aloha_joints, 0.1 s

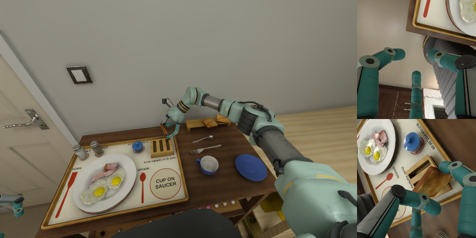R joints 76 27 -81 60 -85 76 -105, 629 -79 146, 2 67 -75, 26 -72 -64, 69, tips 0 29 102, 43 24 148, -43 24 148. L joints 75 84 -74 127 -127 111 -46, 337 413 188, 1 0 -100, 61 -79 0, 44, tips 0 30 147, 26 -15 147, -26 -15 147. Torso joints 466. Base. Head -15 40. Camera 108 -21 651, 74 -20 -65, -27 -96 0
[1.304, 1.469, -1.300, 2.217, -2.224, 1.931, -0.797, 0.31, 0.000, 0.030, 0.147, 0.026, -0.015, 0.147, -0.026, -0.015, 0.147, 1.325, 0.478, -1.421, 1.042, -1.490, 1.328, -1.828, 0.48, 0.000, 0.029, 0.102, 0.043, 0.024, 0.148, -0.043, 0.024, 0.148, 0.466, 0.000, 0.000, 0.000, -0.270, 0.698]

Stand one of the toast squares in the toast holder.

[1.304, 1.469, -1.300, 2.217, -2.224, 1.931, -0.797, 0.31, 0.000, 0.029, 0.146, 0.025, -0.015, 0.147, -0.026, -0.015, 0.147, 1.175, 0.488, -1.270, 1.122, -1.352, 1.175, -1.604, 0.38, 0.000, 0.028, 0.102, 0.038, 0.023, 0.148, -0.037, 0.023, 0.148, 0.466, 0.000, 0.000, 0.000, -0.270, 0.696]
